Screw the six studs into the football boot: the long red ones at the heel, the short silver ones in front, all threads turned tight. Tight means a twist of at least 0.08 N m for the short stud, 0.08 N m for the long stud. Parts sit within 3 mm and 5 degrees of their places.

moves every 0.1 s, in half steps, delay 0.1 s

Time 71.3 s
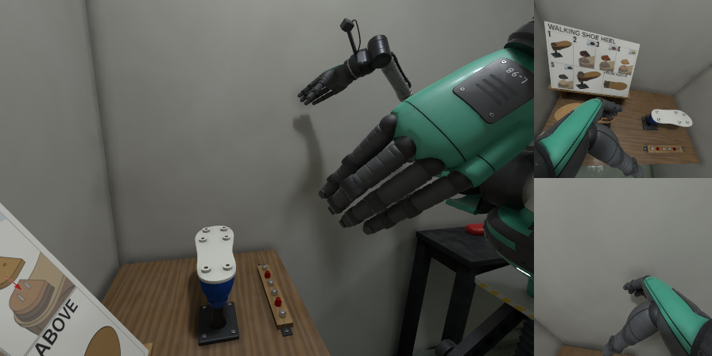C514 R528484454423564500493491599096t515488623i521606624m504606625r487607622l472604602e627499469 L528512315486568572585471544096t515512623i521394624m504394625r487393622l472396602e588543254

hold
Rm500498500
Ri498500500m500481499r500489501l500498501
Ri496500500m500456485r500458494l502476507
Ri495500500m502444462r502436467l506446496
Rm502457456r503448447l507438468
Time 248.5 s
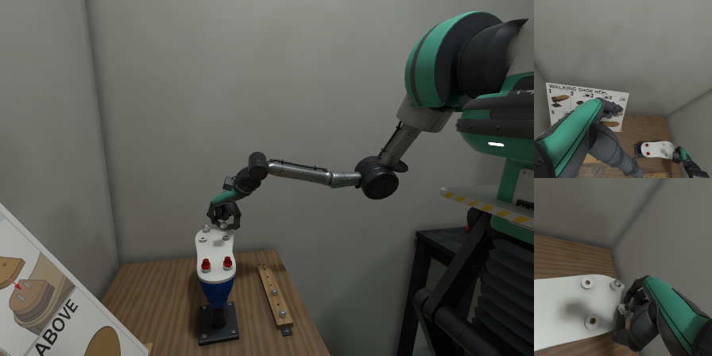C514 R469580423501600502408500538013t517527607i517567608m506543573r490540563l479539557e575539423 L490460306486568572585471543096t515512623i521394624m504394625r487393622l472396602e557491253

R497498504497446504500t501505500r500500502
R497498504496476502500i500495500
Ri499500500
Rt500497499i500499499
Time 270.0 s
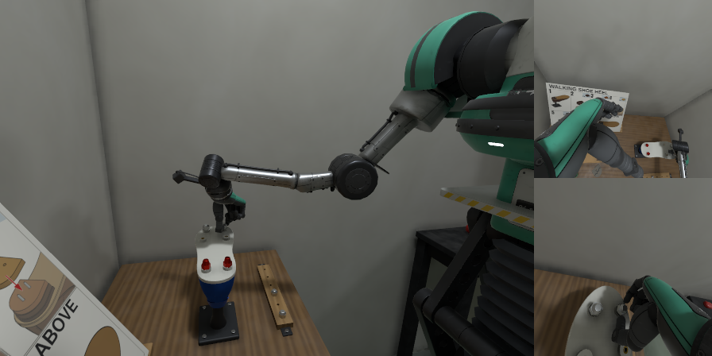C514 R470580423500600501525499597014t517526606i517567608m506543573r490540564l479539559e550533397 L490460306486568572585471543096t515512623i521394624m504394625r487393622l472396602e557491253

R500488500
R502478499500498500500
R509466496500490500500
R520462491500478500500
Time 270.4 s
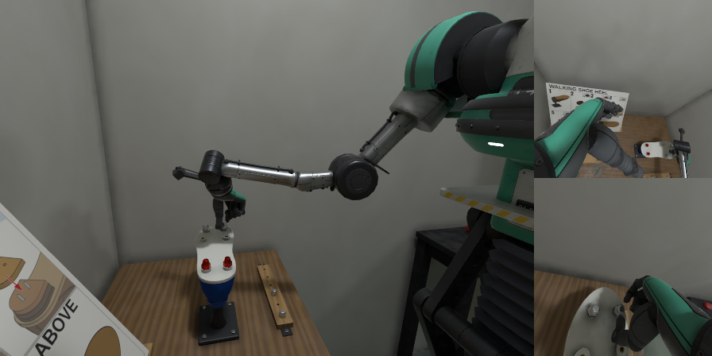C514 R470577423500600501523499597015t517525606i517568608m506543574r490540565l479539560e550533398 L490460306486568572585471543096t515512623i521394624m504394625r487393622l472396602e557491253

R534472484500450500500
R547488478500424500500
R550496474500408500500e613540562
R549500477500400500500e612524578
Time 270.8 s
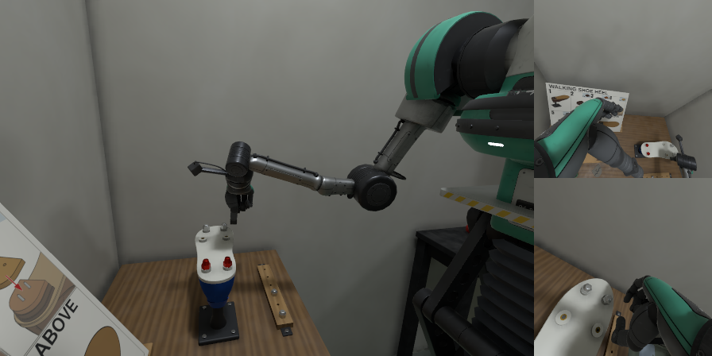C514 R478572418499600501480499598015t517525606i517568608m506543574r490540565l479539560e564540402 L490460306487568572585471543096t515512623i521394624m504394625r487393622l472396602e557491253

R547504478500396500500e610508583
R548508475499396498500e602492587
R553512471497402499500e596476587
R558522468498414501500
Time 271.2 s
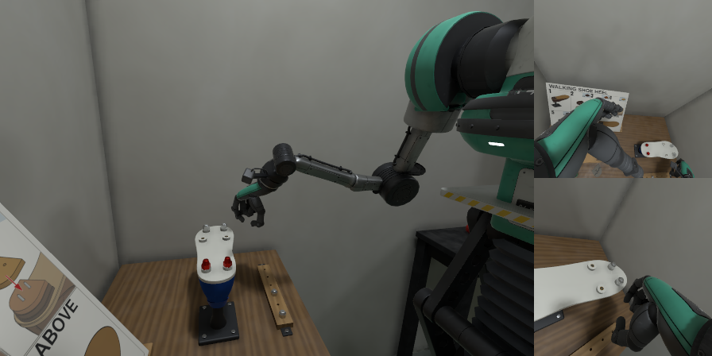C514 R488573413500600502418499557015t517525606i517568608m506543574r490540565l479539560e587543420 L490460306486568572585471543096t515512623i521394624m504394625r487393622l472396602e557491253

R564542466498448501500
R564564466498482501500
R553584471
R539594480
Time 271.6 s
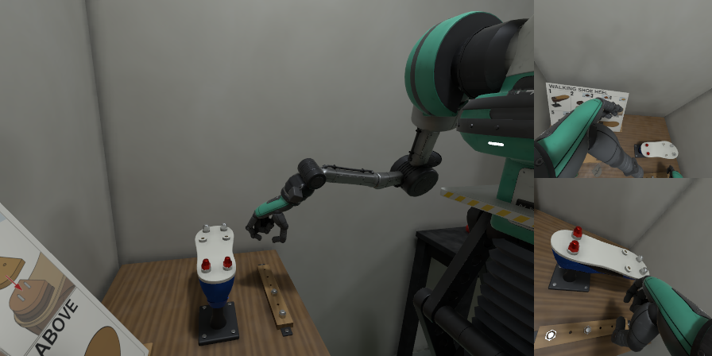C514 R502584405499600501404499528015t517525606i517568608m506543574r490540565l479539560e604538429 L490460306486568572585471543096t515512623i521394624m504394625r487393622l472396602e557491253

R524596489
R513592494
R505578497
R504562498
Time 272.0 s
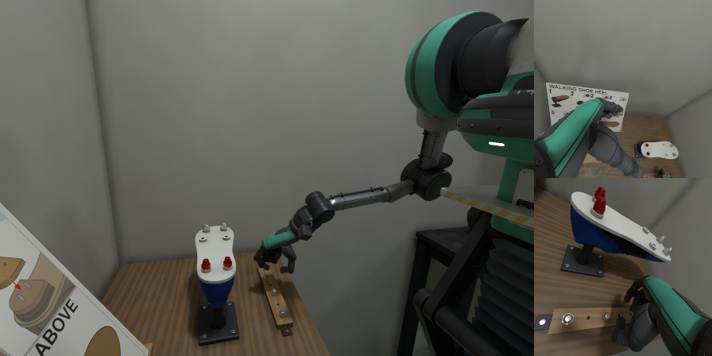C514 R506604403500600501404500528015t517525606i517568608m506543574r490540565l479539560e610540424 L490460306486568572585471543096t515512623i521394624m504394625r487393622l472396602e557491253

R502544499
R502528499
R500512500
hold
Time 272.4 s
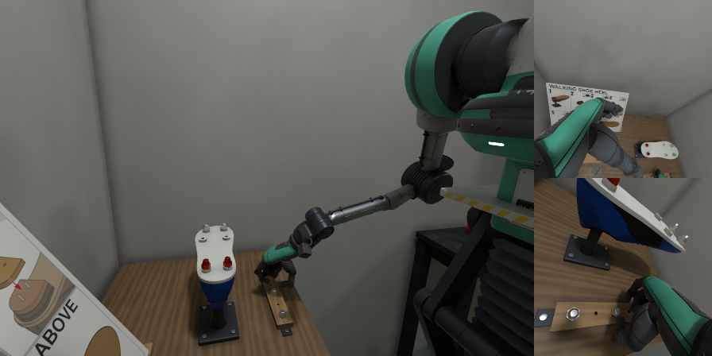C514 R507613403500600501404499528015t517525606i517568608m506543574r490540565l479539560e609541421 L490460306486568572585471543096t515512623i521394624m504394625r487393622l472396602e557491253

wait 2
R500500500
R500502500
R500510500
R499520503
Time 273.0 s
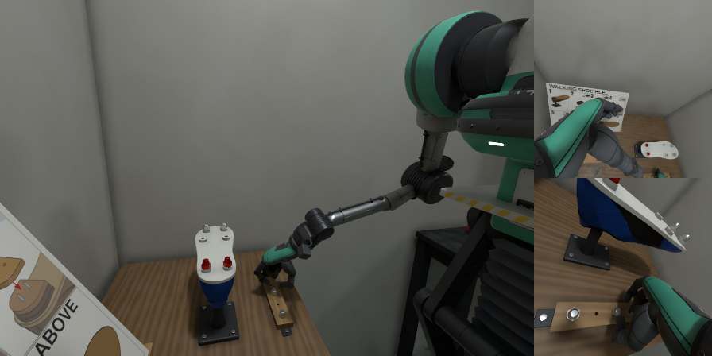C514 R506613403499600501404499528015t517525606i517568608m506543574r490540565l479539560e609541420 L490460306486568572585471543096t515512623i521394624m504394625r487393622l472396602e557491253

R499524503499498498500
R500524500
R500520500500500500500
R500514500t500503500i500497500e496500500
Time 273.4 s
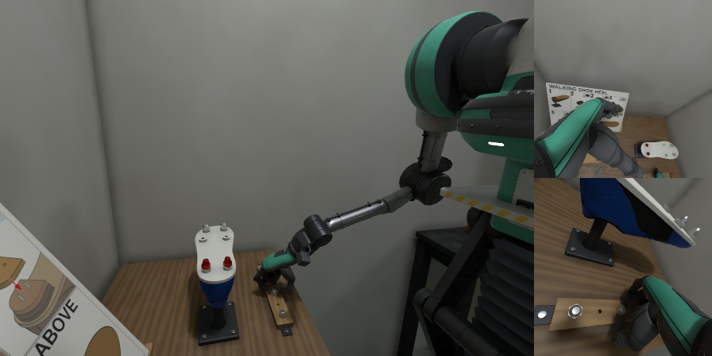C514 R506619403500600501404500527015t517525606i517568608m506543574r490540565l479539560e607542420 L490460306486568572585471543096t515512623i521394624m504394625r487393622l472396602e557491253

R500506500t501505500i501495500
hold
Ri501495500
Rt500502500i500495500
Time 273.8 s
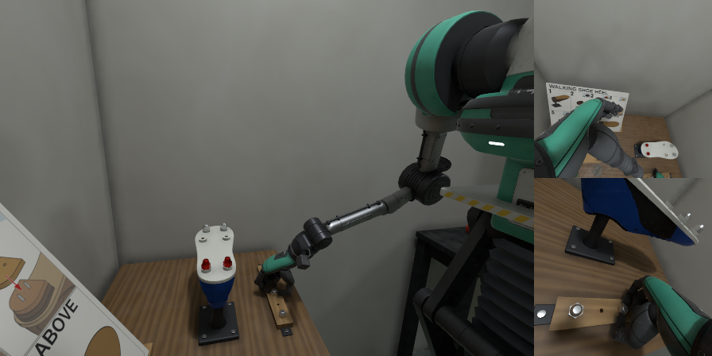C514 R506620403500600501404500527009t518530606i518564608m506543574r490540565l479539560e607542420 L490460306486568572585471543096t515512623i521394624m504394625r487393622l472396602e557491253

Ri500495500
Rt500502500i500495500
Rt500500499i500499499
Rt501502498i501497498m500500497r500500498l500500498
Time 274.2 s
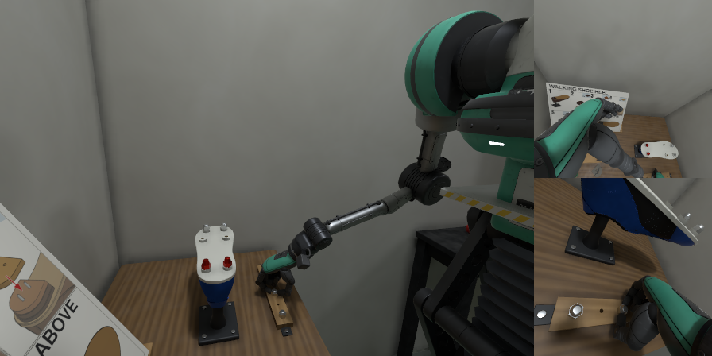C514 R506620403500600501404500527006t517531607i518560608m507543574r490540565l479539560e607542420 L490460306486568572585471543096t515512623i521394624m504394625r487393622l472396602e557491253

Rr500500497l501500497
Rt500504499i500496499m500500497
R500494500i500496499m500500497r500500497l501501497
R500484500m500500497r500500497
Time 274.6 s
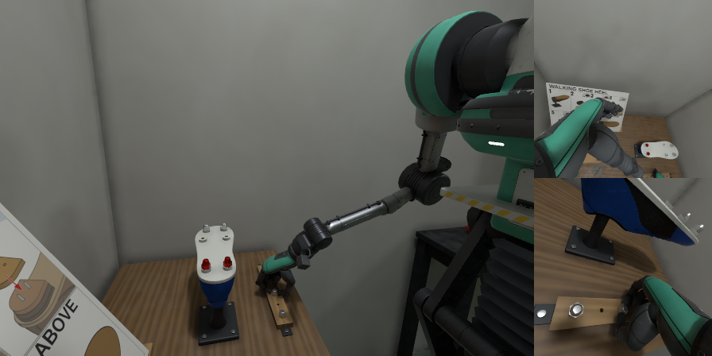C514 R506620403500600501404500527005t518532606i518560608m507543571r491540563l479539557e607542420 L490460306486568572585471543096t515512623i521394624m504394625r487393622l472396602e557491253

R500474500m500500497l500500498
R500462500m500500497r499500497l500500498
R500446500
R498428501
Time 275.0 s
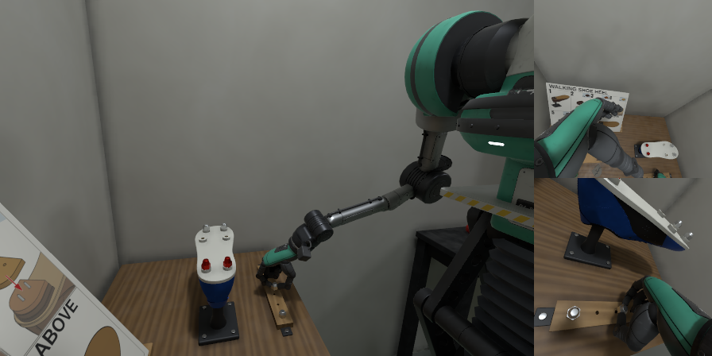C514 R506613403500600501404500527004t518532606i518560608m507544567r490540559l479540554e608541421 L490460306486568572585471543096t515512623i521394624m504394625r487393622l472396602e557491253

R496410500t500502499m500501498r500501499l500501499
R491398500e497490526
R478394504e479494525
R463396506r500502499l500501499e461498520
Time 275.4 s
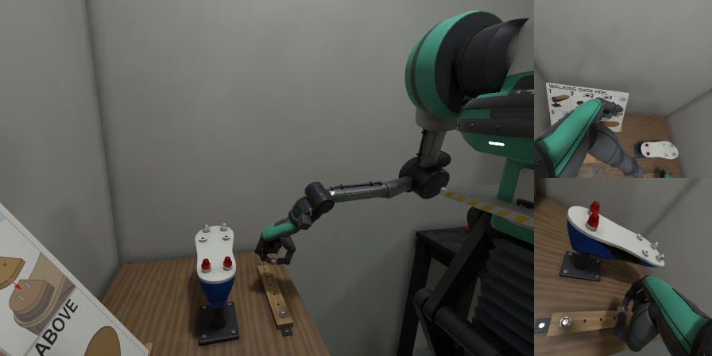C514 R505593403500600501404499528005t518532606i518560608m507544565r490541558l478541553e609539425 L490460306486568572585471543096t515512623i521394624m504394625r487393622l472396602e557491253

R443406511e438504514
R424424513e419504507
R408448516e406502502
R405468518500490500500e410494505
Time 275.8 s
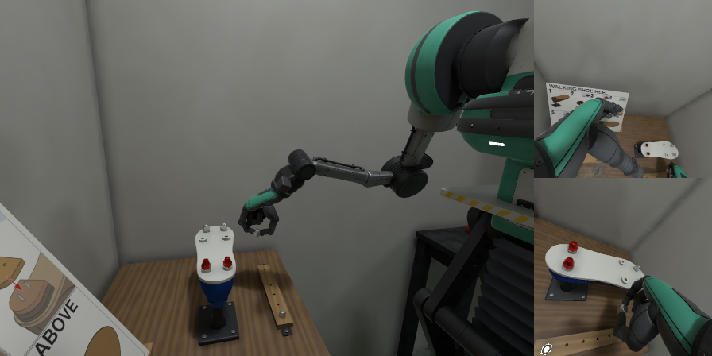C514 R491575406500600501404500528005t518532606i518560608m507544564r490543557l478542552e597539428 L490460306486568572585471543096t515512623i521394624m504394625r487393622l472396602e557491253

R431488513500450500500
R463496506500410500500
R481500507498392501500
R486500504496388502500
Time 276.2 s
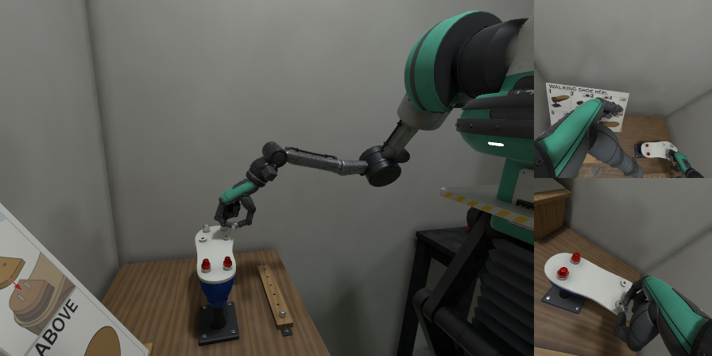C514 R478572408501600502401502483005t518532606i518560608m507545564r490543557l478542552e583534436 L490460306486568572585471543096t515512623i521394624m504394625r487393622l472396602e557491253

R486500504496390502500e444450535
R484502503496390502500e428468503
R484504499496392502500e415478478
R486506498497398499500e407480462
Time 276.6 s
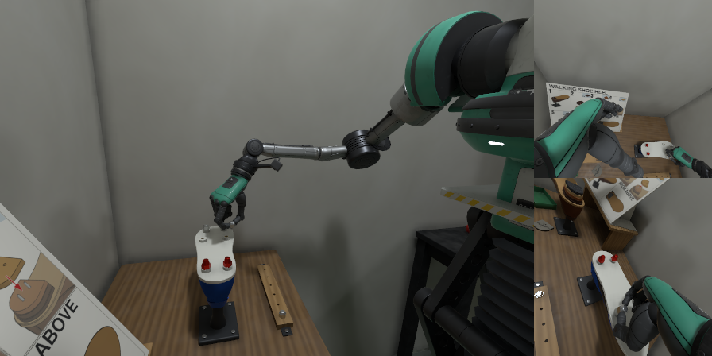C514 R475573409500600502445502417005t518532606i518560608m507545564r490543557l478542552e570523444 L490460306486568572585471543096t515512623i521394624m504394625r487393622l472396602e557491253

R488506499497414499500
R489508501498432501500i501495497
R494516501500460500500
R498520501
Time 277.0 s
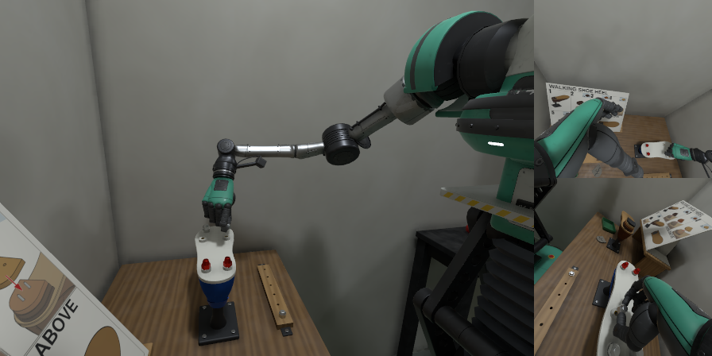C514 R472575409500600501500501400005t518532606i518560608m507545564r490543557l478542552e552519436 L490460306486568572585471543096t515512623i521394624m504394625r487393622l472396602e557491253

R500516500
hold
hold
hold
hold
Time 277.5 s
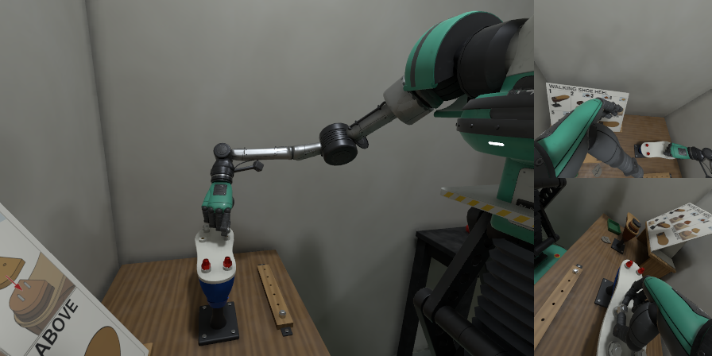C514 R472577409500600502502502400005t518532606i518560608m507545564r490543557l478542552e550518433 L490460306486568572585471543096t515512623i521394624m504394625r487393622l472396602e557491253

hold
R498498501
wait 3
R501504497498500501500
R501508497
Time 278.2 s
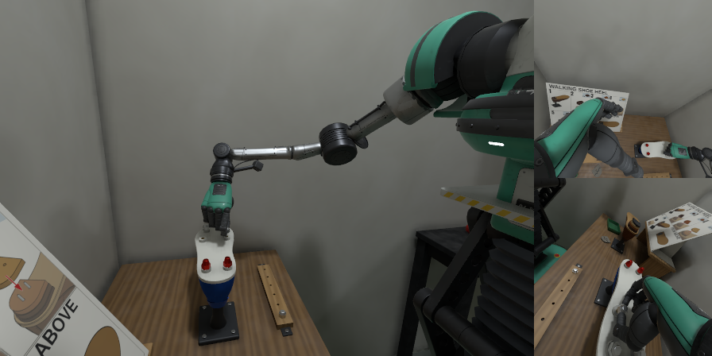C514 R472577410500600502502502400005t518532606i518560608m507545564r490543557l478542552e549518433 L490460306486568572585471543096t515512623i521394624m504394625r487393622l472396602e557491253

R501510497
R499508498
R500506500
R500506500500506500500
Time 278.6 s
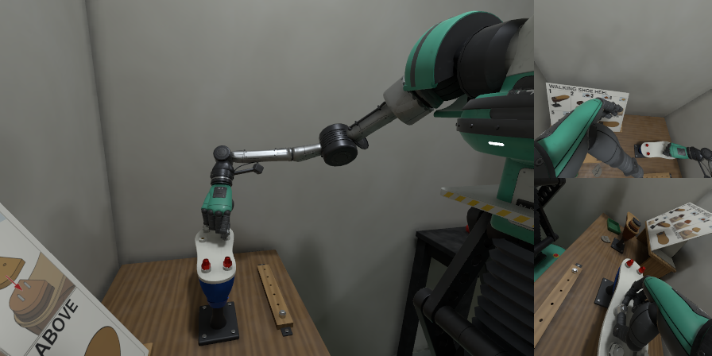C514 R472579409500600501502501400005t518532606i518560608m507545564r490543557l478542552e549519433 L490460306486568572585471543096t515512623i521394624m504394625r487393622l472396602e557491253

R501504502500536500500
R501504502500568500500
R502504504502594499500
R502504504502610499500
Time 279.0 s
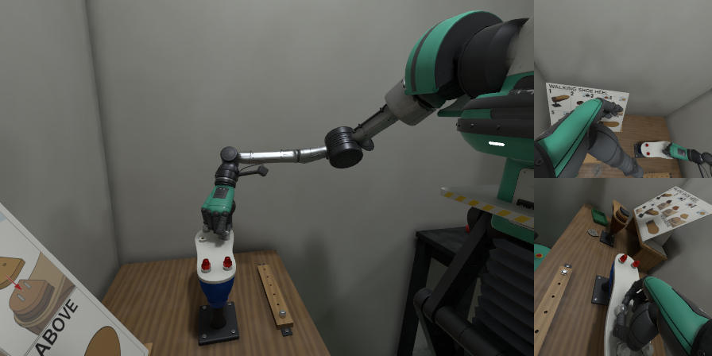C514 R472580409500600501476501403005t518532606i518560607m507545564r490543557l478542552e556521436 L490460306486568572585471543096t515512623i521394624m504394625r487393622l472396602e557491253

R503502501500614500500e589538511
R503502501499614503500e577552480
R503502501501614502500
R504502500500616500500e540558430
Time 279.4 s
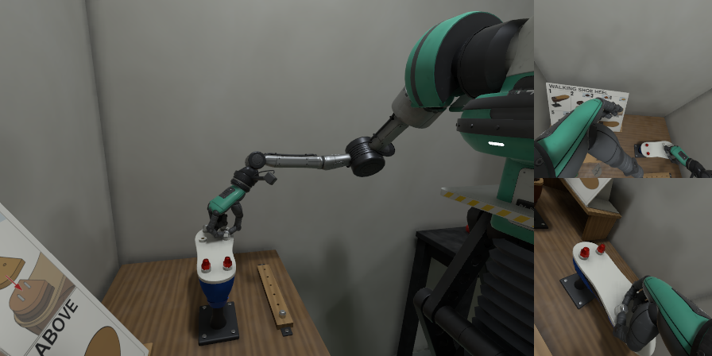C514 R472580410500600501413501451005t518532606i518560607m507545564r490543557l478542552e574529439 L490460306486568572585471543096t515512623i521394624m504394625r487393622l472396602e557491253

R504502500500618500500
R504502500502618499500
R502502499502618499500
R504502498502618499500e453518399
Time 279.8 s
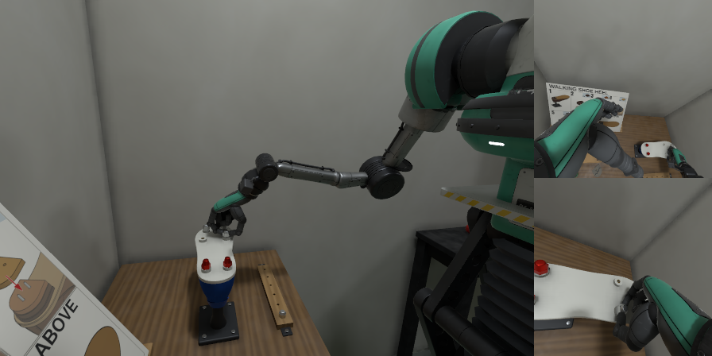C514 R473579410500600500406500533005t518532606i518560607m507545564r490543557l478542552e579541422 L490460306486568572585471543096t515512623i521394624m504394625r487393622l472396602e557491253

R503500496504618498500e434498420
R503500496504618498500e418480443
R501500497502606499500
R501500497502590499500
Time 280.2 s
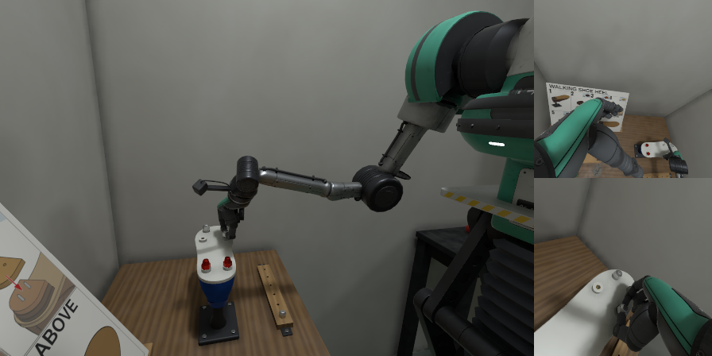C514 R473579409499600500465500594005t518532606i518560607m507545564r490543557l478542552e566541404 L490460306486568572585471543096t515512623i521394624m504394625r487393622l472396602e557491253

R501500497502556499500
hold
hold
Rt499501499i501496498
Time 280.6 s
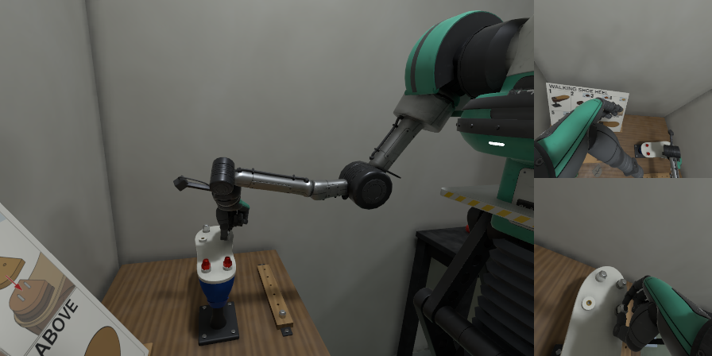C514 R473579409499600501507499600005t518532606i518560608m507545564r490543557l478542552e557537396 L490460306486568572585471543096t515512623i521394624m504394625r487393622l472396602e557491253

R500500500500494500500i500498500
R500500500500470500500t500499500i500501500e521510526
R498500501500440500500
R497500504500412500500t500497501i500502500
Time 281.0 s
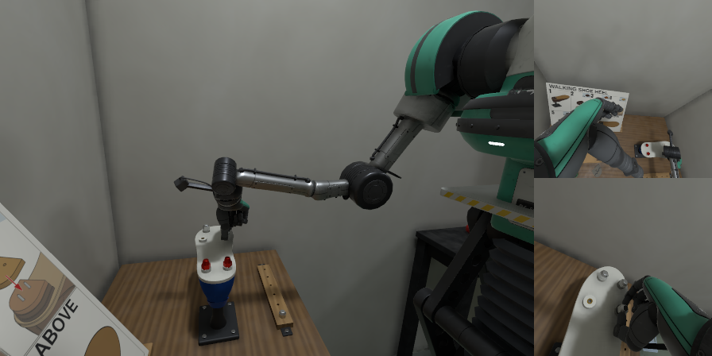C514 R473579409499600501498499600005t517532606i518561608m507545564r490543557l478542552e559538398 L490460306486568572585471543096t515512623i521394624m504394625r487393622l472396602e557491253

R500500504500394500500t500497501i500502500
R500500504500386500500t500495500i500504500e568502603
R499498503498384501500
R498498501497382499500t500498499m500499503r500499502l500499502
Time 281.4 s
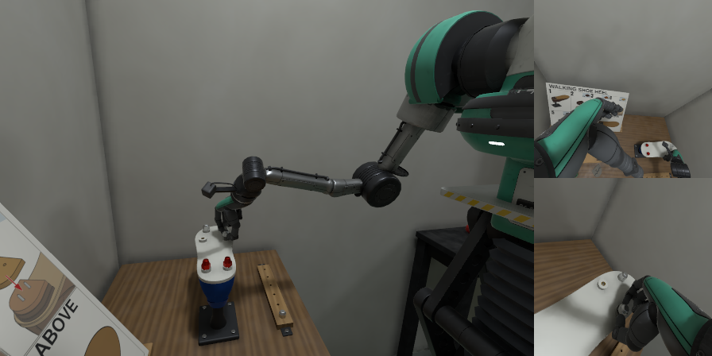C514 R473580409500600502431499572011t518528607i518564608m507545564r490543557l478542552e572541415 L490460306486568572585471543096t515512623i521394624m504394625r487393622l472396602e557491253

R497498499498382501500t499500500i499501500m500500506r500498504l500498504
R496498500496386502500m500500506r500497504l500500503
R496496502496390502500t500501500m500500506r500497504l501499504
R497496504496394502500t500501500r500499503l501499504
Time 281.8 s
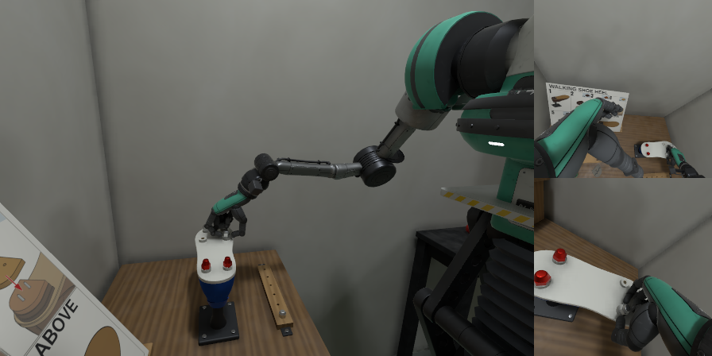C514 R473580409501600502400501493013t517526606i517566608m507544570r490541561l478540555e577532437 L490460306486568572585471543096t515512623i521394624m504394625r487393622l472396602e557491253

R497496504496398500500m500500503
R496496502497398499500r500500502
R496496500498396501500r500500502
R496496500496400500500i500499499r500501502
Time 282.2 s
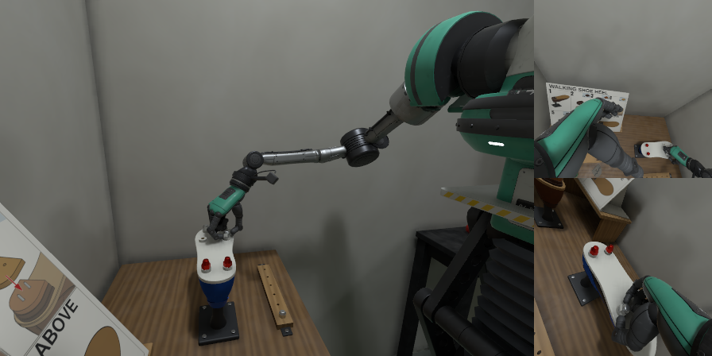C514 R473580410500600503433502425013t517527607i517567608m507544574r490539564l479539559e568521445 L490460306486568572585471543096t515512623i521394624m504394625r487393622l472396602e557491253

R497496499496412500500t500503499i501496499m500500499r500501500
R499496498497436499500t500504500i500495500m500500501r500501501
R499496498499470498500t500505500i500495500
Ri500495500
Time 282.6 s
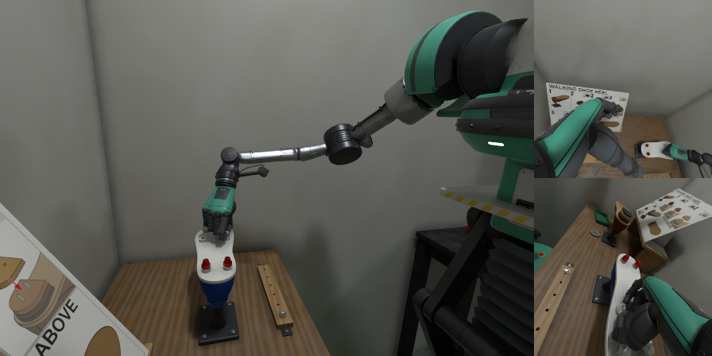C514 R472580410499600501490501400009t517529606i518563607m507544573r490540565l479539559e553518437 L490460306486568572585471543096t515512623i521394624m504394625r487393622l472396602e557491253

Ri500495500
R503500501500516500500t500498499i500499499
R501500502500542500500t501501498i501496497m500500498r500500498l500500499
R502500504500570500500t501505497i501494496m500500497r500500497l501500497
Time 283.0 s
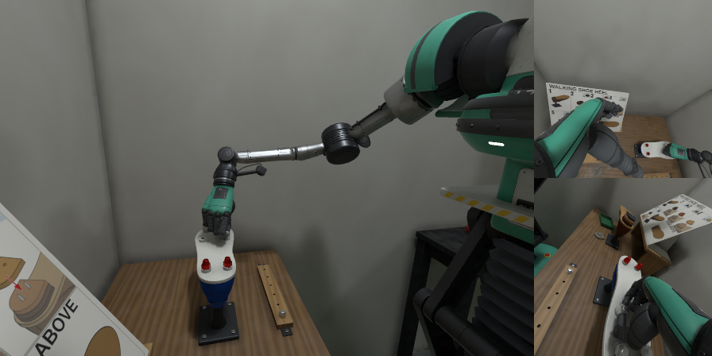C514 R472580409500600501489501401006t517531607i518561609m507544575r490540566l479539559e553518437 L490460306486568572585471543096t515512623i521394624m504394625r487393622l472396602e557491253

R502500504500594500500t501506497
R503498501500606500500t501507498i502492497m500500497r500500497e582522530
R504498500500608500500m500500497r500500497l500500498e578544497
R504500500500608500500m500500497l500500498e566554471
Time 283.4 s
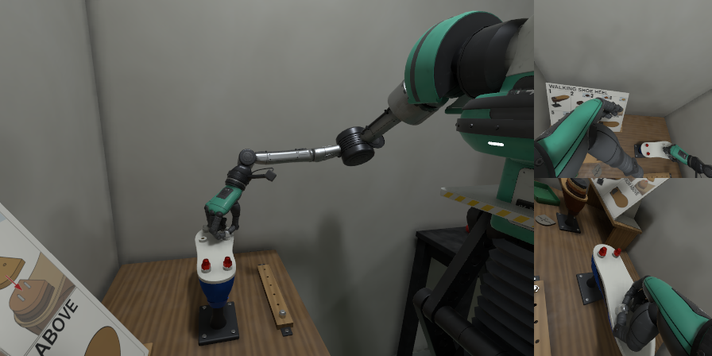C514 R472580409500600502433501426005t518532606i518561608m507544571r490540563l479539556e568522444 L490460306486568572585471543096t515512623i521394624m504394625r487393622l472396602e557491253

R503498501501610502500t501507497i501491496m500500497r500500497l500500498
R502498499503612501500m500500497r500500497l500501498
R502500499503616501500
R502500499503618501500m500500497r500501498l500501498
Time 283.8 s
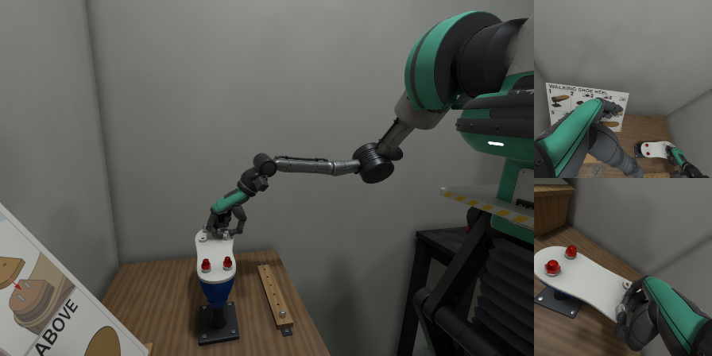C514 R473580409501600500400501497004t517533606i519560608m507544568r491540559l479540554e578533435 L490460306486568572585471543096t515512623i521394624m504394625r487393622l472396602e557491253

R504498498503618501500
R502498499502618499500m500500497r499501498l500501498
R501500497502618499500e433502399
R502498495502616499500e419482430
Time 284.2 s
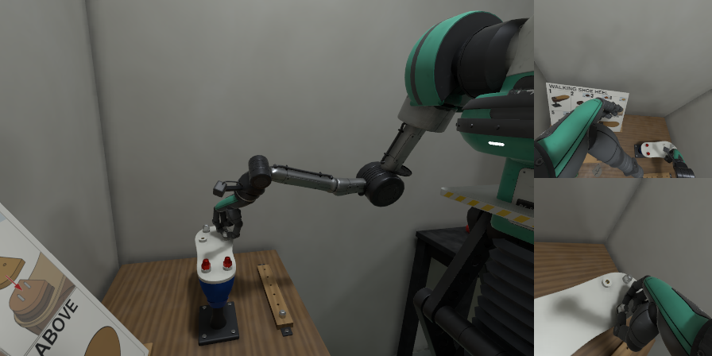C514 R473580409500600499433500574004t518533606i519560608m507544564r490541557l479541552e573542412 L490460306486568572585471543096t515512623i521394624m504394625r487393622l472396602e557491253

R500498496504600498500m500501499r500502499
R501498497504578498500t501505498i501493497r500501500
R501498497502546499500t500502499i500498499m499500500
R499498498500512500500t500499500i500501500m500499501r500499500
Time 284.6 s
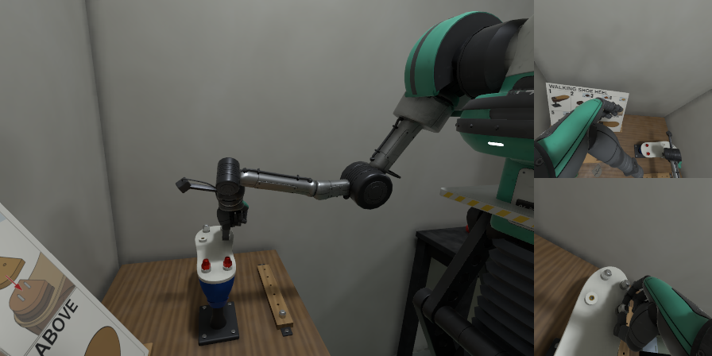C514 R473580409499600501500499600004t518533606i518560608m507545563r490542556l478541551e558538399 L490460306486568572585471543096t515512623i521394624m504394625r487393622l472396602e557491253

R500498500500478500500i500501500r500499500e515506522
R501498502500452500500t500497501i500501500
R501500502500424500500t500497501i500502499
R501500502500402500500t500494501i500505499m500500501r500500502l500499501
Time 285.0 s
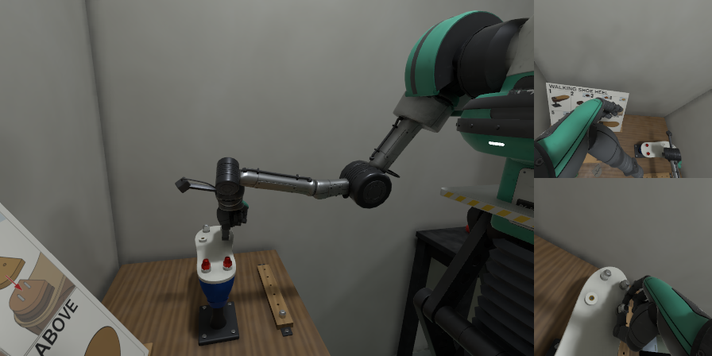C514 R473579409499600501489499599006t518532606i518562609m507544564r490541556l478541551e560539402 L490460306486568572585471543096t515512623i521394624m504394625r487393622l472396602e557491253

R501500502500394500500t500497499i500505499m500499506r500499504l501498503e566506595
R499500503498392501500i499503500m500499507l501498505
R499500503498392501500m500500506r500500506
R499496503498392501500m499501505r500500505
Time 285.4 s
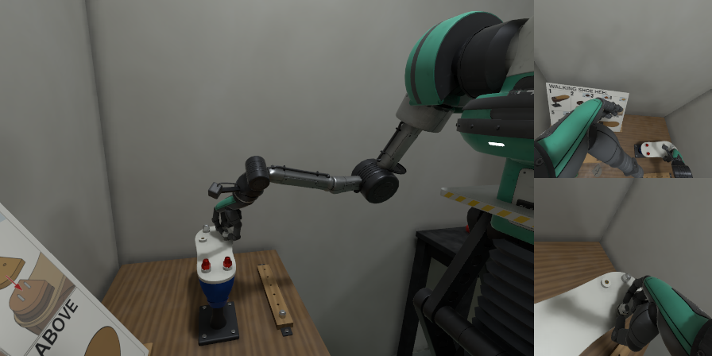C514 R473580409500600501423500564013t518527606i518567608m507543569r490540560l479539554e573540420 L490460306486568572585471543096t515512623i521394624m504394625r487393622l472396602e557491253

R498498501498392501500i500499500l500500502e515444599
R496498502496394502500m500500503r500500502l500500502
R497498504496398500500r500500502
R497498504496402502500l500500502
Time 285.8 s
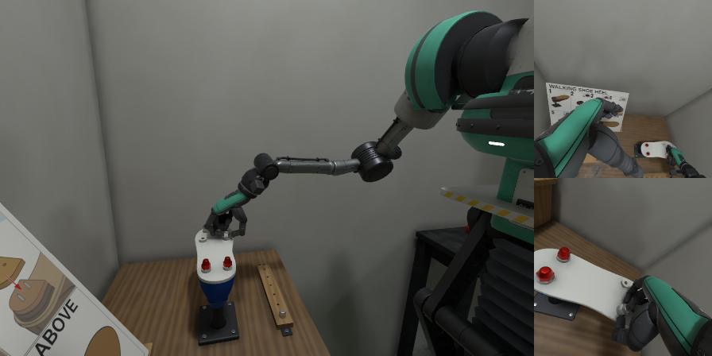C514 R473580409500600502401501489013t518527606i517567608m506543573r490540565l479539557e577529440 L490460306486568572585471543096t515512623i521394624m504394625r487393622l472396602e557491253

R496496502496404502500
R496498502497404499500
R496496502497400499500
R496496500498396501500
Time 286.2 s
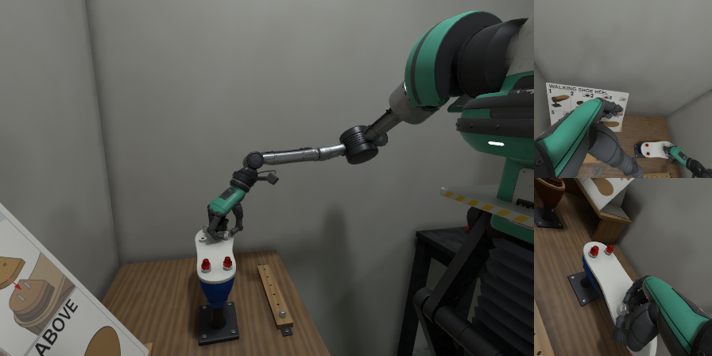C514 R473580410500600503433502426012t518527606i517566608m507543574r490540566l478539559e567520446 L490460306486568572585471543096t515512623i521394624m504394625r487393622l472396602e557491253

R496496497496404502500t500505500i501495500
R498496496497424499500
R499496498499452498500i501495500
R499496498499480498500i500495500
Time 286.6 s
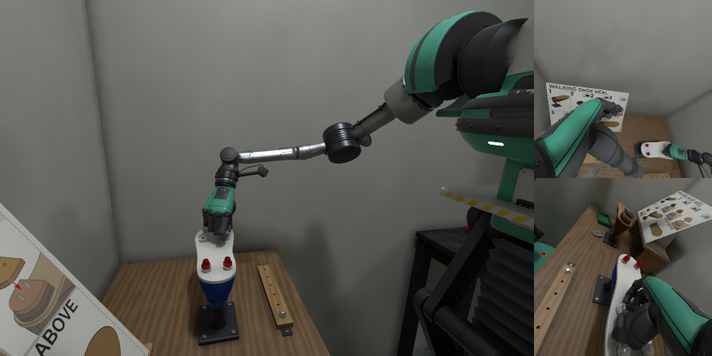C514 R472580410499600501494501400007t518530606i518563608m507543574r490540566l478539559e552517437 L490460306486568572585471544096t515512623i521394624m504394625r487393622l472396602e557491253

R502498499t500497500i500499500
Rt500500499i500498498m500500499r500500499
Rt500504498i501495497m500500497r500500497l501501498
Rt500506497i501493496
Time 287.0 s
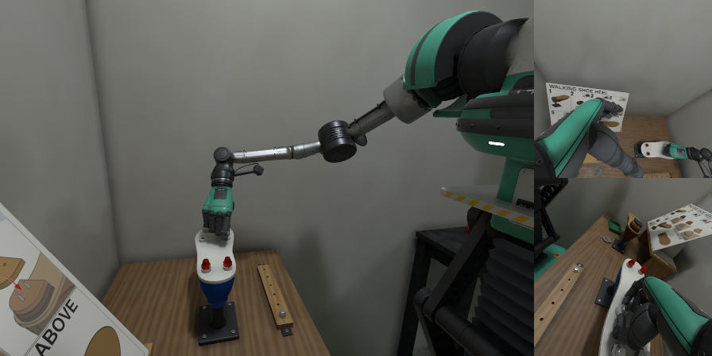C514 R472580409499600501503501400007t518530606i518561608m507543574r490540566l478539559e549517435 L490460306486568572585471543096t515512623i521394624m504394625r487393622l472396602e557491253

R498498501500506500500m500500497r500500497l501501497
R500500500502526499500t501507498i502492497m500500497r500500497
R500500500503552501500m500500497r500500497l500500498
R501500502501580502500m500500497r500500497l500500498
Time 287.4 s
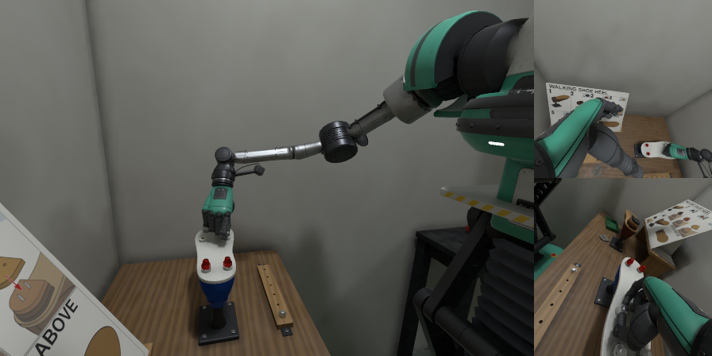C514 R472580409500600502495502400004t518532606i518560607m507543570r490540562l479540556e551517436 L490460306486568572585471543096t515512623i521394624m504394625r487393622l472396602e557491253

R502500504500598500500m500500497r500500497l500500498
R502502504500600500500
R501502502500596500500m500500497r500501497l500501498e561508527
R503502501500594500500
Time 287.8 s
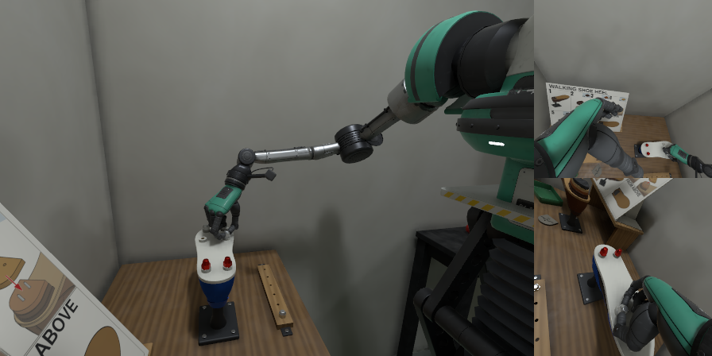C514 R472580410500600502435502424004t518532606i519560608m507543567r490540559l479540554e566519446 L490460306486568572585471543096t515512623i521394624m504394625r487393622l472396602e557491253

R502502499500594500500e542534487
R502502499501596502500m500501498r499501499l500501498
R502502499501602502500
R502502499500608500500
